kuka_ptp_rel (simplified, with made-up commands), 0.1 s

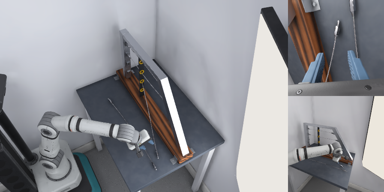R joints 41 10 79 20 69 51, 529 -315 104, 49 -1 -87, -87 10 -49, 40. Torso joints 56. Base. Camera 194 -910 1322, 30 56 -77, 88 -48 -1

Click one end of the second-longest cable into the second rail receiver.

PTP_REL {A1 0.50, A2 0.61, A3 -0.69, A4 0.01, A5 0.72, A6 -0.60}
